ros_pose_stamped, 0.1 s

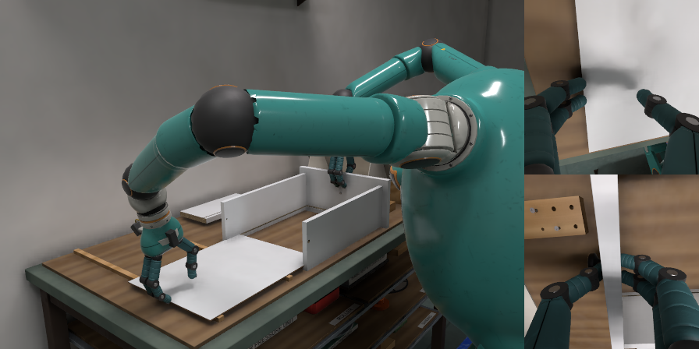R 452 -205 121, -1 -2 -100, 2 100 -2, 9, tips 0 -12 145, 12 14 145, -12 14 145. L 455 425 44, -1 -25 -97, 0 -97 25, 60, tips 0 39 145, 12 -38 146, -12 -38 146. Base. Camera -258 976 480, 64 -73 -24, -76 -65 -3
right_pose: {position: {x: 0.4523, y: -0.2053, z: 0.1215}, orientation: {x: -0.012, y: -1.000, z: 0.010, w: 0.005}}
right_gripper: {position: 0.0093}
right_thumb: {thumb_x: 0.0000, thumb_y: -0.0121, thumb_z: 0.1448}
right_index: {index_x: 0.0115, index_y: 0.0142, index_z: 0.1451}
right_middle: {middle_x: -0.0115, middle_y: 0.0144, middle_z: 0.1455}
left_pose: {position: {x: 0.4546, y: 0.4255, z: 0.0444}, orientation: {x: 0.992, y: -0.003, z: -0.004, w: 0.125}}
left_gripper: {position: 0.0603}
left_thumb: {thumb_x: 0.0000, thumb_y: 0.0393, thumb_z: 0.1452}
left_index: {index_x: 0.0115, index_y: -0.0379, index_z: 0.1462}
left_middle: {middle_x: -0.0115, middle_y: -0.0384, middle_z: 0.1464}
base: {forward: 0.0000, left: 0.0000, turn_left: 0.000}

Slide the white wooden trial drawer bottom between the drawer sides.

right_pose: {position: {x: 0.4515, y: -0.2058, z: 0.1189}, orientation: {x: -0.013, y: -1.000, z: 0.010, w: 0.006}}
right_gripper: {position: 0.0000}
right_thumb: {thumb_x: 0.0000, thumb_y: 0.0175, thumb_z: 0.1278}
right_index: {index_x: 0.0115, index_y: -0.0088, index_z: 0.1340}
right_middle: {middle_x: -0.0115, middle_y: -0.0105, middle_z: 0.1327}
left_pose: {position: {x: 0.4544, y: 0.4098, z: 0.0455}, orientation: {x: 0.992, y: -0.003, z: -0.005, w: 0.127}}
left_gripper: {position: 0.0594}
left_index: {index_x: 0.0115, index_y: -0.0363, index_z: 0.1462}
left_middle: {middle_x: -0.0115, middle_y: -0.0376, middle_z: 0.1464}
base: {forward: 0.0001, left: 0.0000, turn_left: 0.000}
